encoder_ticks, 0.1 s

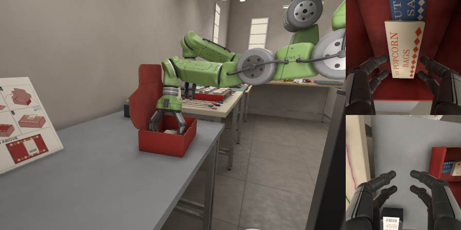R joints 5 -13 84 43 63 -151 -29, 508 -231 150, 0 1 -100, 4 100 1, 28, tips 19 -22 146, 18 22 147, -18 22 146, -18 -22 146. L joints -25 7 61 26 29 -124 64, 535 53 42, 1 26 -97, -100 4 0, 66, tips 18 41 147, 18 -41 147, -18 -41 147, -18 41 146. Torso joints 689. Base. Camera 344 706 300, 24 -94 -25, -97 -25 2
2101,1904,3003,2536,2769,326,1716,28,19,-22,146,18,22,147,-18,22,146,-18,-22,146,1764,2129,2745,2341,2381,636,2781,66,18,41,147,18,-41,147,-18,-41,147,-18,41,146,689,0,0,2048

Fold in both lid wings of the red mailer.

2101,1903,3003,2536,2769,326,1716,28,19,-22,146,18,22,147,-18,22,146,-18,-22,146,1764,2127,2757,2338,2387,625,2786,66,18,41,147,18,-42,147,-18,-41,147,-18,41,146,689,0,0,2048
